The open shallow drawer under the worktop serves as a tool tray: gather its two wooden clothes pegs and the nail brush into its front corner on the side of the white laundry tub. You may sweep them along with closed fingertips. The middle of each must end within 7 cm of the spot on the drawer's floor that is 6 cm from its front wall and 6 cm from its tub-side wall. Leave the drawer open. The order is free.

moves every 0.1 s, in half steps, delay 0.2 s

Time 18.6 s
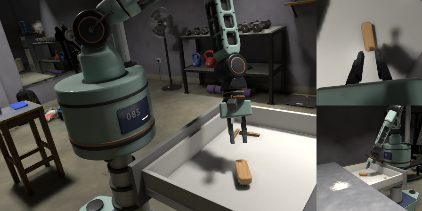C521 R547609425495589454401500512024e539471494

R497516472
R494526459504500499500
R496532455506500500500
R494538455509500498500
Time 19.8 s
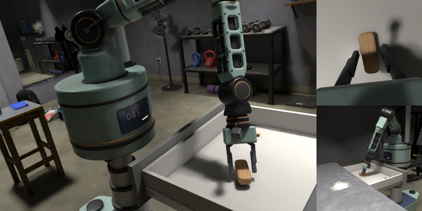C521 R546625413495592460401499512051e543483476

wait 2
R500498500500500500460
R500498500500500500460
R500498500500500500460
hold
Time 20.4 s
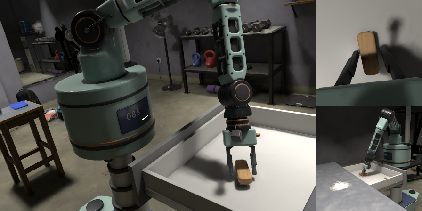C521 R546625413495592460401500512051e543484476

R499500502501500498460
R499500502501500498490
R501490504500496500490
R505476512500492500490
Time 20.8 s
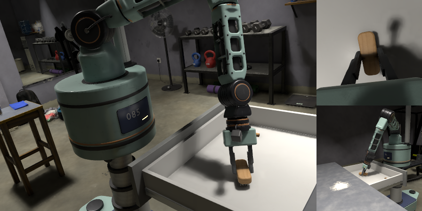C521 R546625413495592460401500512035e543484477

R517462529500482500500
R530456558500470500500
R540460581500458500500
R548468598500452500500e497486628
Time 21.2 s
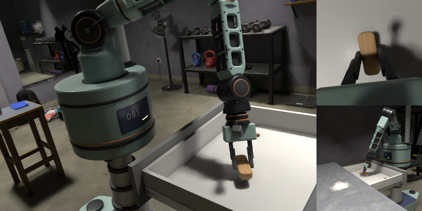C521 R548621417499592460400500503035e542480481

R550474605500450500500e495496635
R551480609500450500500e489502632
R551484611500450500500e484502622
R551490611498450499500e479506615
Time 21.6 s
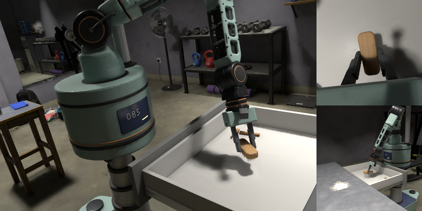C521 R556616433510592462403500476035e541478502

R553492612498450499500e476510612
R553496612500450500500
R552500614500450500500
R552504614500450500500
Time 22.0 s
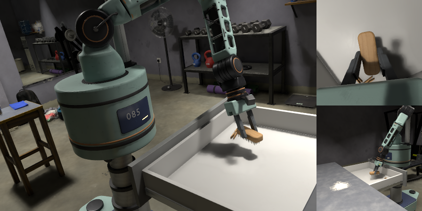C521 R565615451520592465413500450035e538479520

R551510611500450500500
R548518606500452500500
R543528594500456500500
R534536575501462498500
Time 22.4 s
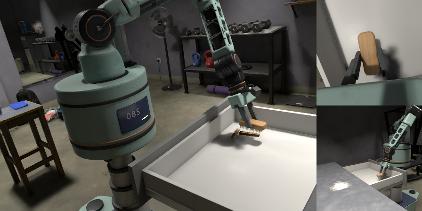C521 R574616469528592472431500428035e534482533

R523542552501470498500
R513540528501480498500
R505532512
R501520504
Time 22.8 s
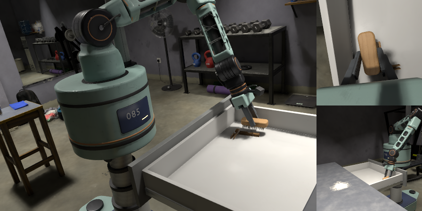C521 R578622479534591478445500417035e532490541

hold
hold
hold
hold
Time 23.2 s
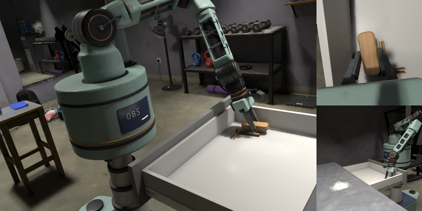C521 R578625479534591478446500416035e532493542

R500500500500500500512
hold
hold
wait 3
R498488501501500502500
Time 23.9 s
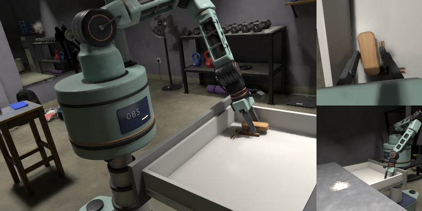C521 R579625479534591478446500416047e532493542

R498472501503500505500e502456478
R498452501506500510500e509422444
R496434499508500515500
R497424497510500517500
R499422496508500515500
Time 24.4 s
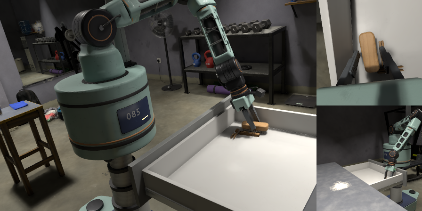C521 R578621480531593480446500416047e533483535

R502430494
R503438497503500505500
R501448496503500503500e484422353
R501448496e481432341
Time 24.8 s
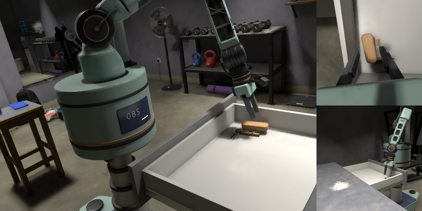C521 R578609479524596484446499416047e533464513

R497446497501498498500e473442391
R483446508497498495500e467448454
R474446518494500492500e465450470
R468456520492500490500e468456458
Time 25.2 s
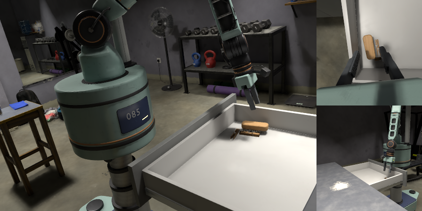C521 R578601479524596485446500416047e529453494

R469482516492500485500
R475508514492500483500
R486518515493500486500
hold
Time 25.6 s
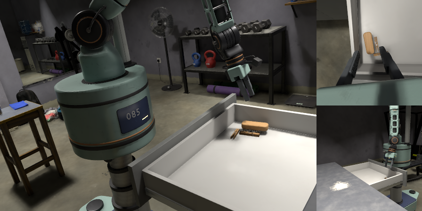C521 R573595481529594480446499416047e526449486

hold
hold
hold
R500500500500500500533
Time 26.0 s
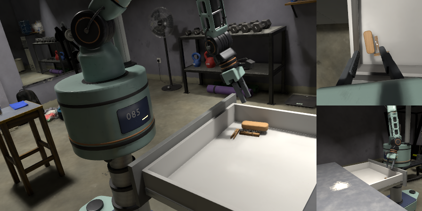C521 R572597483534591478446500416047e527451483

hold
hold
hold
hold
hold
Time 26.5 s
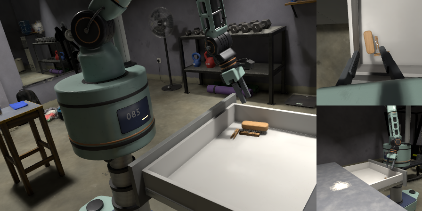C521 R572597483534591478446500416066e527451483

hold
hold
hold
hold
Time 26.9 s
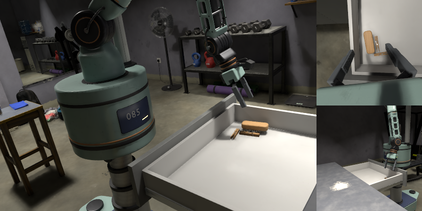C521 R572597483534592478446500416080e527451483

hold
hold
hold
hold
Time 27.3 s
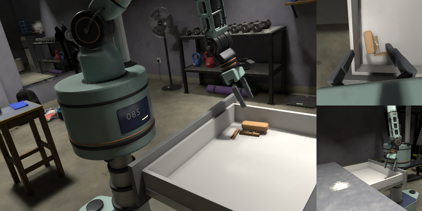C521 R572597483534592478446500416080e527451483

hold
hold
hold
hold
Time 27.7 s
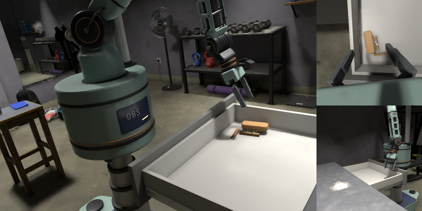C521 R572597483534592478446500416080e527451483

done
